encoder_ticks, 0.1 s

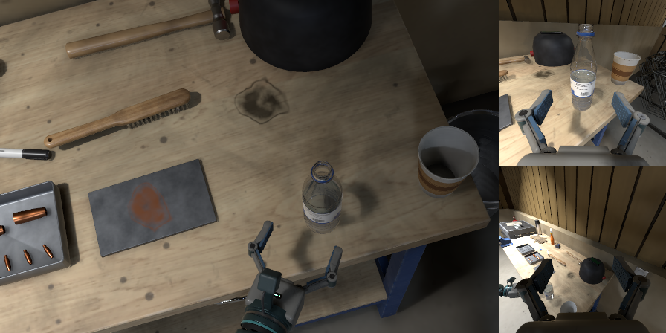R joints 54 81 10 128 -95 65 24, 399 -347 540, 95 31 -7, 32 -94 11, 96. L joints 19 12 -20 110 -116 51 -37, 524 -13 103, 49 -86 -15, -87 -50 0, 96. Torso joints 383. Camera 258 172 1066, 38 -18 -91, -60 -80 -10
2658,2975,2157,3499,967,2788,2320,96,2265,2184,1825,3300,732,2633,1624,96,383

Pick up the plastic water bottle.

2658,2975,2157,3500,966,2788,2320,96,2262,2181,1820,3290,732,2625,1613,96,382
